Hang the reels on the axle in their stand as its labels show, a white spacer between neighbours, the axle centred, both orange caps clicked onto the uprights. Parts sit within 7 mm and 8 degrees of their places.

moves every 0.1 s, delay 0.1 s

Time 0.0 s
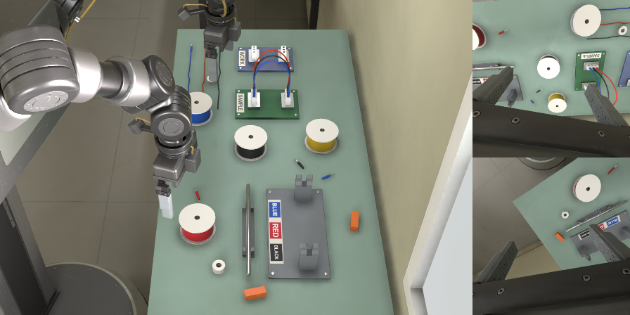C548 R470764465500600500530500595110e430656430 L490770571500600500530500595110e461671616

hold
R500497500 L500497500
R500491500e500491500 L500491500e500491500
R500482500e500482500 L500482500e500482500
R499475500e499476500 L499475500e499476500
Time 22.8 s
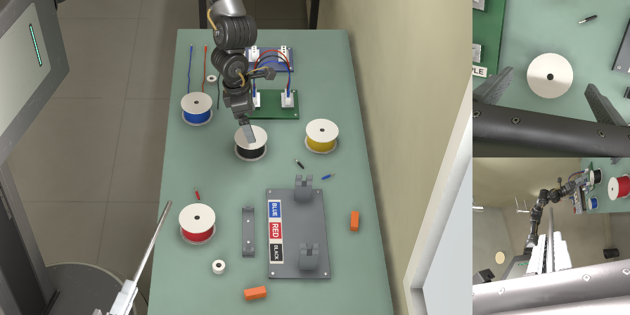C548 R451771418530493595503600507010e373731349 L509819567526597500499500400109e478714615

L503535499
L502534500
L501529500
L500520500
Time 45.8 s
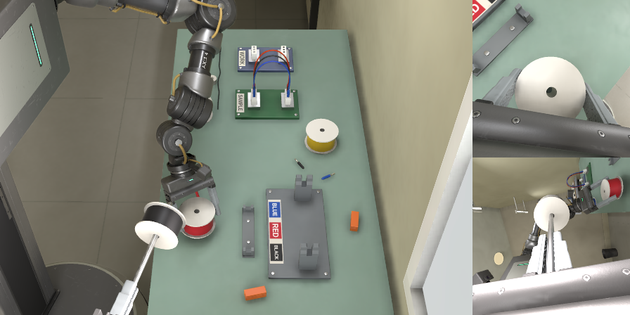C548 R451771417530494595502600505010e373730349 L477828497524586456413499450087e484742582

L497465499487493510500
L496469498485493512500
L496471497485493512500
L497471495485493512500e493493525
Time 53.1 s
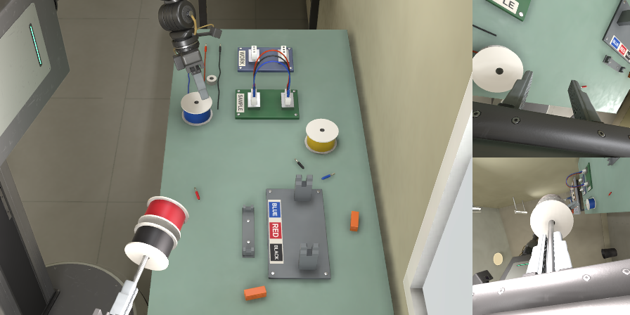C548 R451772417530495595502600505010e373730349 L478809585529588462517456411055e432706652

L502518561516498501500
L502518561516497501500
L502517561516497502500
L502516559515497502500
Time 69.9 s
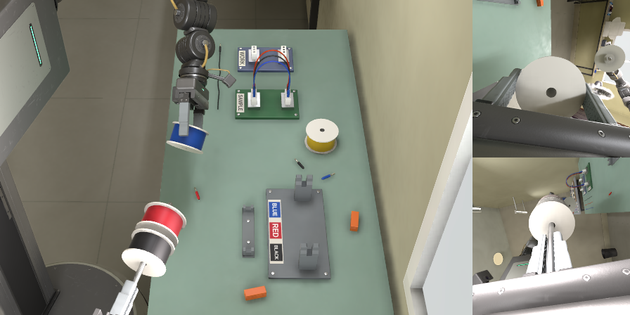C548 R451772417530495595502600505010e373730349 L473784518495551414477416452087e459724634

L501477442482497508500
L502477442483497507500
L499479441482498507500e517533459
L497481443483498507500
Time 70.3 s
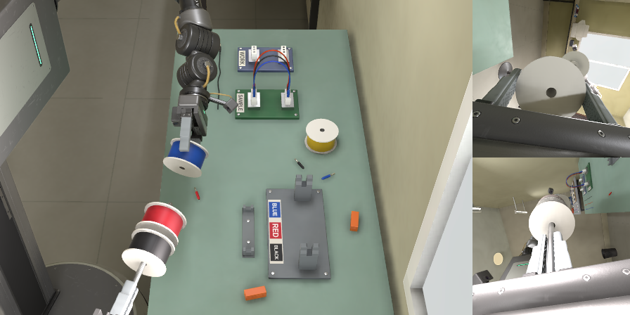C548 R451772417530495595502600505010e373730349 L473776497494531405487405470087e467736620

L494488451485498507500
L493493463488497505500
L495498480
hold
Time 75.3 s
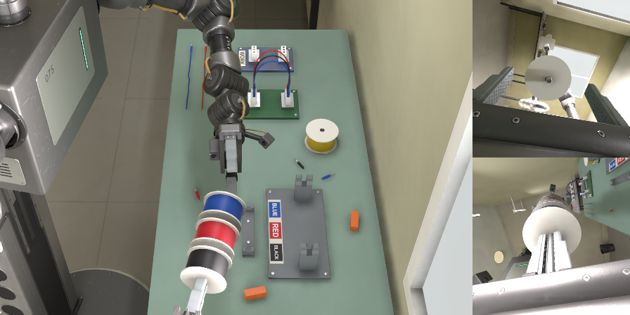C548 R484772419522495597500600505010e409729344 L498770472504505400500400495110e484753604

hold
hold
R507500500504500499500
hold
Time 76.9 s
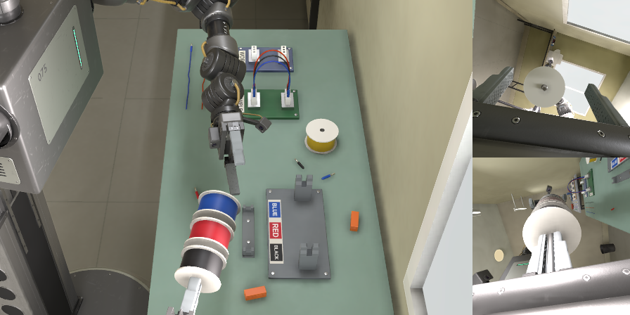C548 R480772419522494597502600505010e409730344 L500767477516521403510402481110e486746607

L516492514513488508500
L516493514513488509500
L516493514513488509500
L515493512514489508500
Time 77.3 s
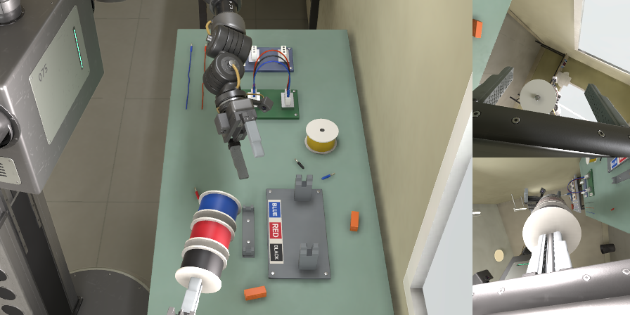C548 R481772419522494597502600505010e409730344 L508764482528540413526409467110e492735607

L513494510514489508500
R503497505504501499500 L511495508514488509500
R508498514503503499500 L509496507513488509500
R515500525503504500500 L507496505513488509500
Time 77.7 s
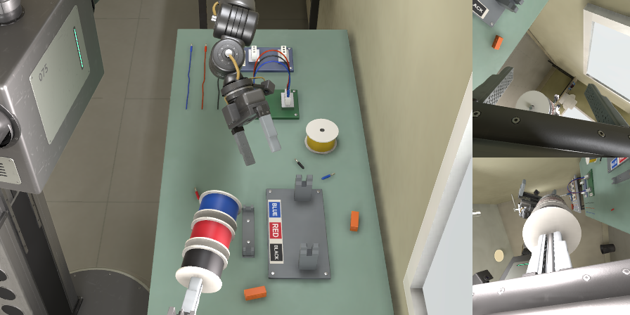C548 R481772419522494597502600505010e409730344 L513762486534556425540419457110e501718600

R520501534502505500500 L505498503514488509500e520452456
R523501539502506500500 L503498500514488508500e518451449
R525501540502507499500 L500499498514488508500
R525502539503507499500 L497500495514488509500
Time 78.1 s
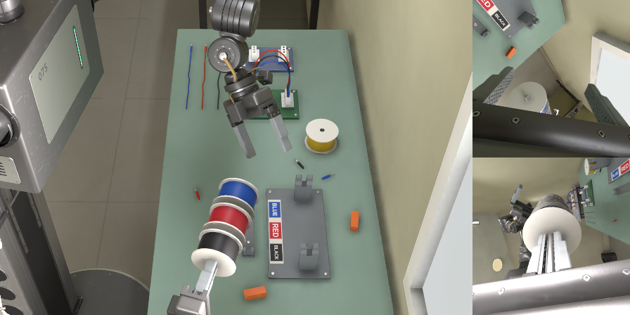C548 R489773432530497595501600503010e415734347 L516761488538575445558435452110e508700584

R525501540503507499500 L495500493514488509500e504465447
R524501539502507500500 L493501491513488509500e499463446
R523500538502507499500 L492501489513488509500e494462444
R520499533503506499500 L491501489512489508500e491466448
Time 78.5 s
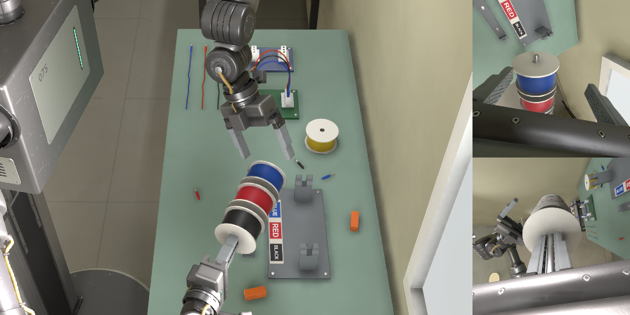C548 R498775445539498592500600502010e423741354 L515761486536586463572450452110e510686564

R515499525503504499500 L491501490510491506500e490473458
R509498516503502498500 L493500493507494504500e491481470
R504498509503501498500
hold
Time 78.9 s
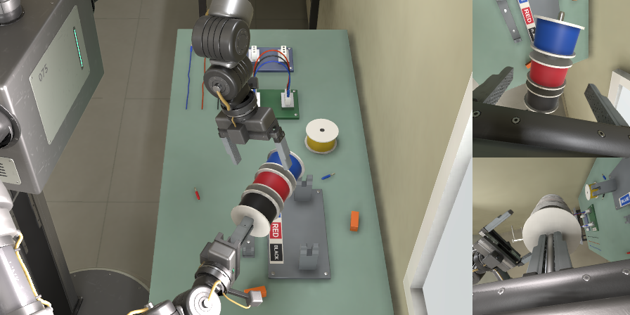C548 R506777458546500589499600501010e430746359 L512762481530594483583465456110e507674546

R500497501 L499500501
hold
hold
hold
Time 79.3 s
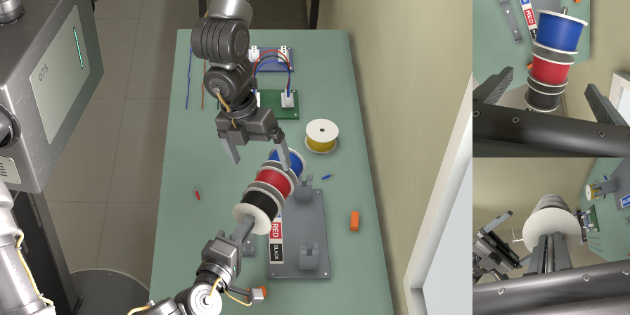C548 R506777459546499589499600501010e430746360 L512761481530594484584466457110e506674545

R498496500
R498495500
hold
R499496501503500497500
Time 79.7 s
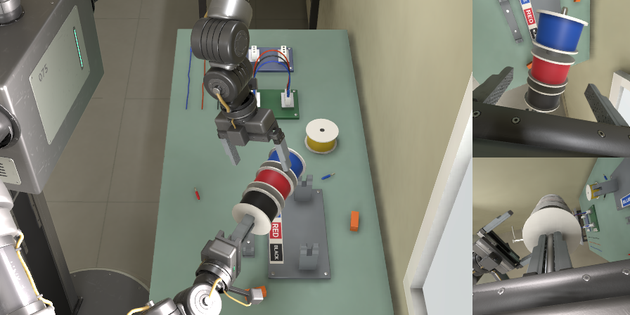C548 R506777458546499589499600501010e430746360 L512762481530594484583466457110e506674545

hold
hold
L502513497501500499500
L506526494
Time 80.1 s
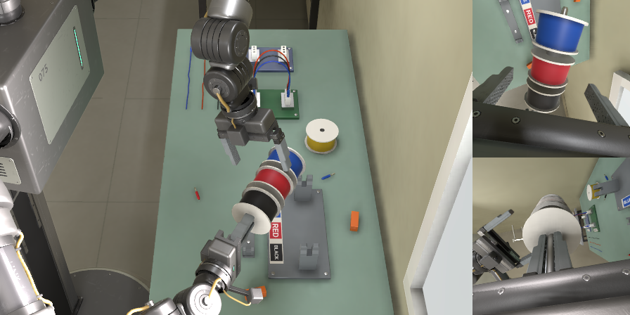C548 R506776458546499589500600501010e430746360 L512762481530594484583466457110e506674545

L509535493
L511535494
L510533496
L508528497
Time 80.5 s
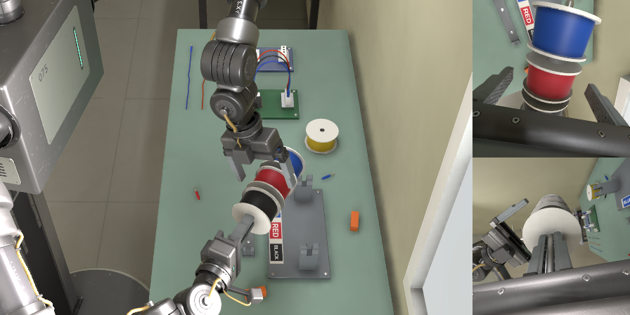C548 R506776458546499589500600501010e430746360 L515774478530594485583466456110e508683542

L504517498
L501506499
hold
L499499500500500500460
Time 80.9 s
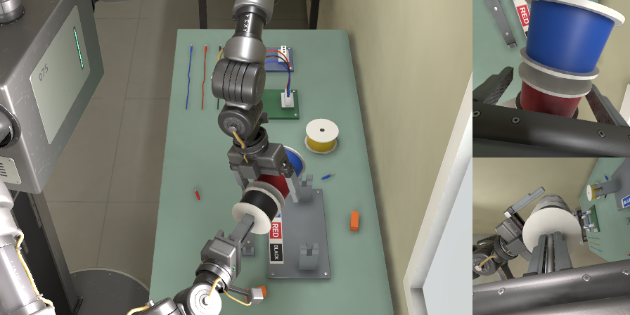C548 R506776459546499589500600501010e430746360 L518782477530594485583466456110e509690541

L499499500500500500460
L499499500500500500460
L499499500500500500460
L499499500500500500460
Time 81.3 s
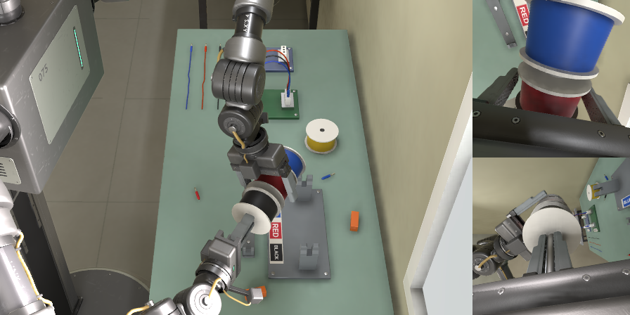C548 R506776458546499589500600501010e430746360 L518782477530594485583466456094e509690541

L499499500500500500490
R499498500499500500530 L499499500500500500490
L499499501500500499490
Le499496498
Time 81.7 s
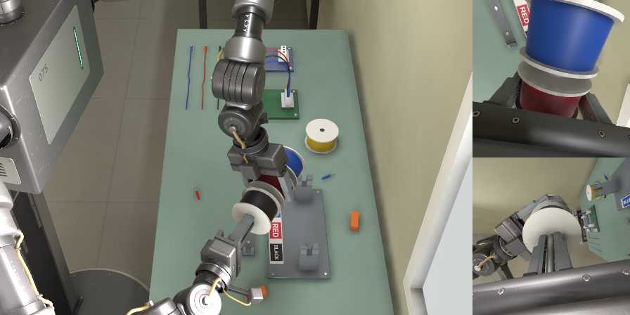C548 R506776458546499589500600501010e430746359 L518782477530594485583466456077e509690541

R498501501502500500500
hold
hold
R498500498
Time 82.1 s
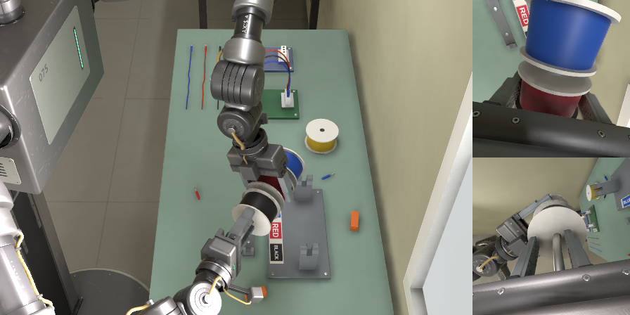C548 R506776458546500589500600500040e430746359 L518782477531594485583466456076e509689540

R492500487
R485500473e482489485
R478500460e474484479
R476501454499500500460 L499497500500499501500
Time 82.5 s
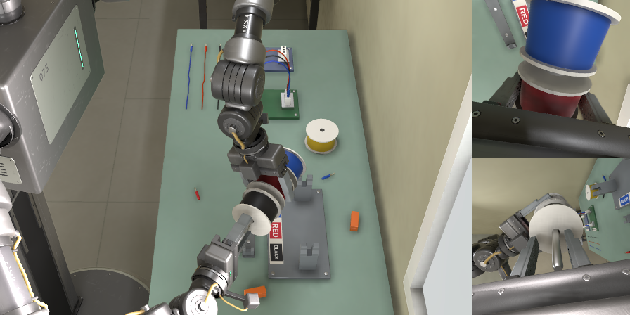C548 R503776454546500589500600500040e426744356 L518782477531594485583466456076e509689540

R484505458496499500500 L504500504500497503500
R496511468491498500500 L510504509501494504500
R514516486486497501500 L516509515501491506500
R527520501483496501500 L521511519501489508500
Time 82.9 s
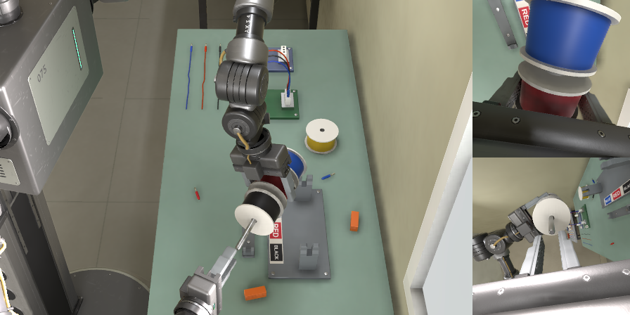C548 R497777438546503589500600497023e417737349 L519783478529595487585468458076e509691541

R534521508481496501500 L524513522502487510500
R534522509480496501500 L525513522502485511500
R533521508480496501500 L524513522502485511500
R532521508480496502500 L524514521502485510500
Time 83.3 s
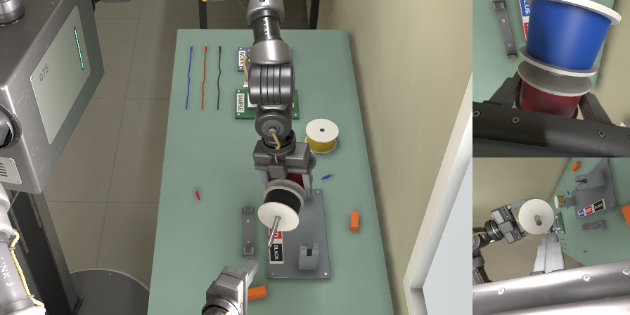C548 R508786438541524588499596474000e430733353 L527789486519598493594480472076e510696545

R533521508480496502500e544483524 L522517520502487509500
R533521508480496501500e545482528 L520521517502488508500
R534521507479497501500e544485532 L515525513501491506500
R533521507480497501500e541486535 L509527508501494504500
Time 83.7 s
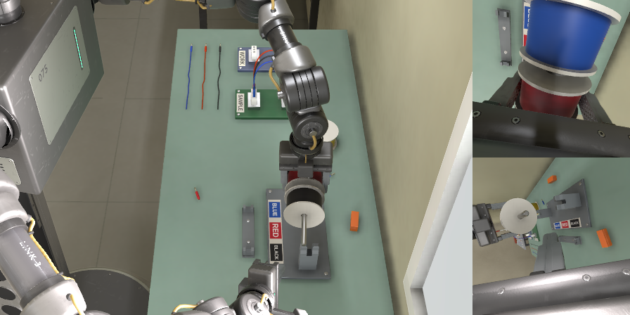C548 R523795441535551579500584446000e448727363 L538798495504600499600496493076e511703545

R529522507480496501500e540488539 L503524504
R525524506480496501500 L500518501
R520527507480497501500 L500509500
R515531508480497501500
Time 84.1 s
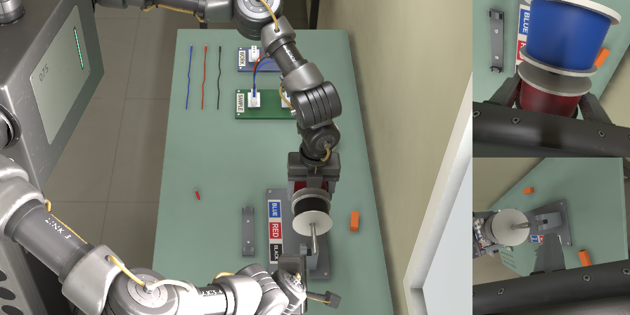C548 R535805444530571564503566425000e463723378 L541809497500600500600500499076e510711541

R509533508480496501500
R505534507480496501500
R501530506483497501500
R499524505487498501500 L499496500
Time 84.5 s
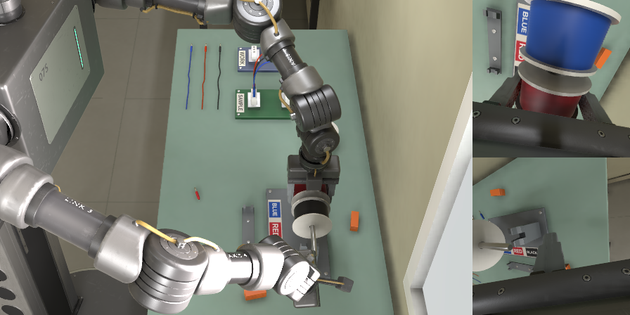C548 R540816447526585547506547412000e473723395 L541810497500600500600500498076e509712541

R498513502
hold
hold
hold
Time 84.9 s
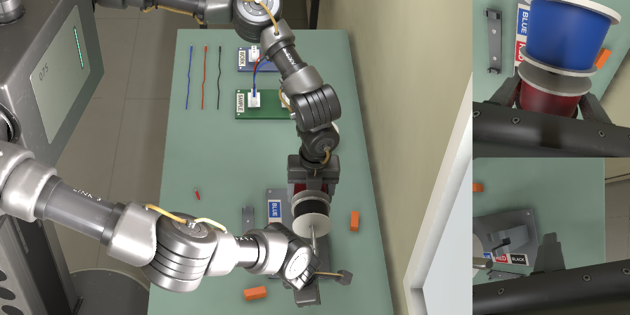C548 R540825449524591534508533406000e476725403 L541810497500600500600500498076e509712541

hold
hold
R500500500
R499501501
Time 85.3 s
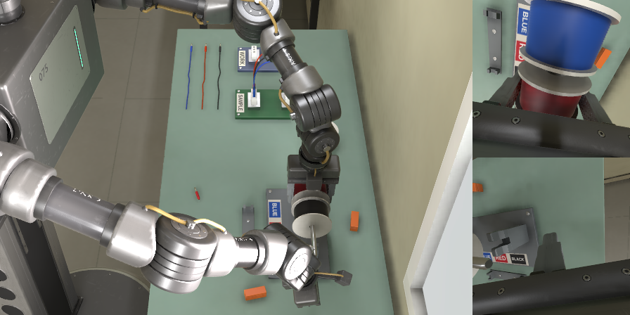C548 R540825448524591534508533406000e475725403 L541810497500600500600500498076e509712541

hold
hold
hold
L498504500499499500500
L497511499
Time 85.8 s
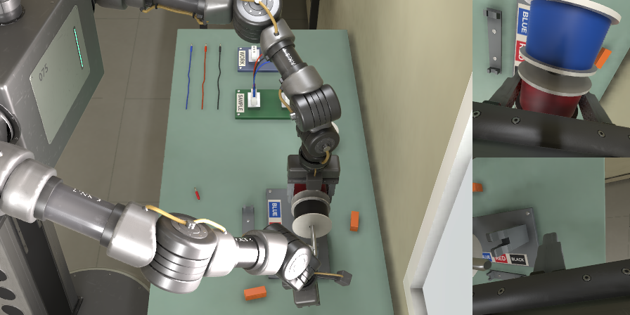C548 R540825449524591534508533406000e475726403 L541810497500600500600500498076e509712541

L497518500
L498519499
L499518500500500500500
L499514500
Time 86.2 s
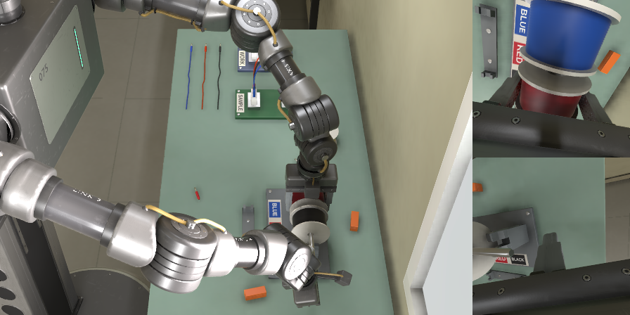C548 R540825449524591534508533406000e475726403 L540818497500600500600500499076e508717540

L499511500
L499510499
L499509500
L499509500
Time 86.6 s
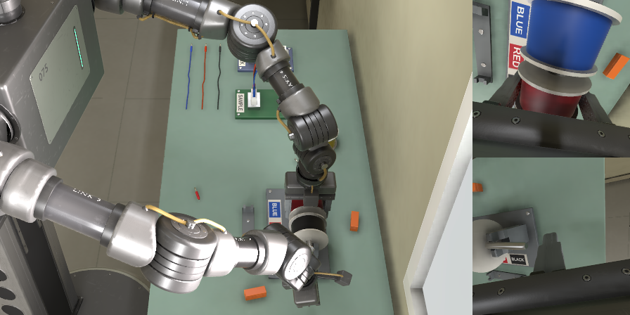C548 R540825449524591534508533406000e475726403 L540824496500600500600500499076e507722537

L499509500
L500508500
L500504500
hold
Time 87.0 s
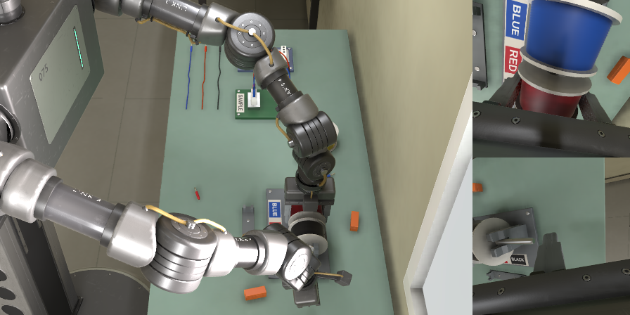C548 R540825449524591534508533406000e475726403 L540829497500600500600500499076e505726536

hold
R500500500 L499499500
hold
hold
L499499500500500500524
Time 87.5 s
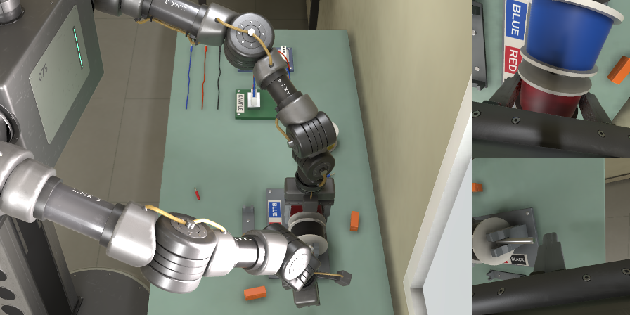C548 R540825449524591534508533406000e476726403 L540829497500600500600500499076e505726536

hold
hold
hold
hold
hold
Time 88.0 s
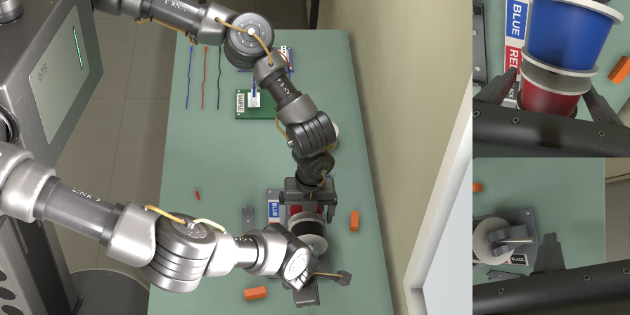C548 R540825449524591534508533406000e476726403 L540829497500600500600500499100e505726536

R500499503 L500493500
R500499509499500500500 L500481500e506483506
R500499515 L500468500e509473510
R500499517 L500459501
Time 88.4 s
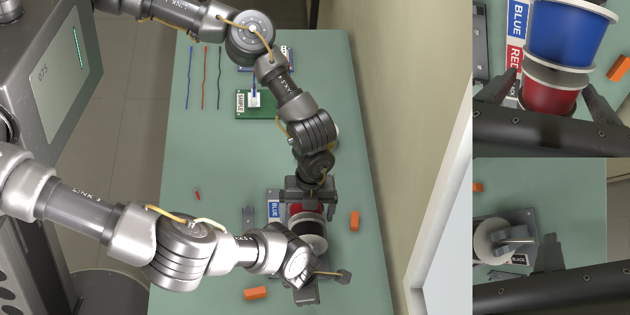C548 R540825450524591534508533406000e476726404 L540826496500600500600500499100e506723537

R500499517 L500458501
R500499517 L500465501
R500499517 L500477500
R500499517500500499500 L500489500
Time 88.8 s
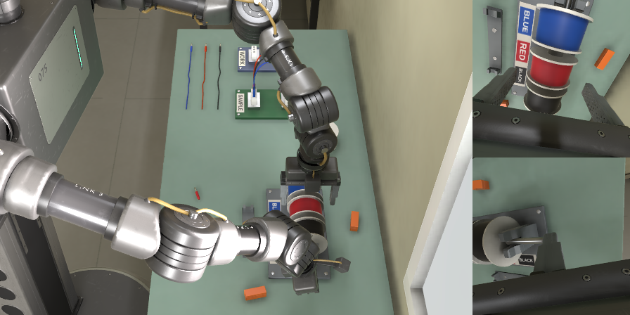C548 R540825456524591533508532406000e477726409 L540810497500600500600500499100e510712542

R500499513
R500499508
hold
hold
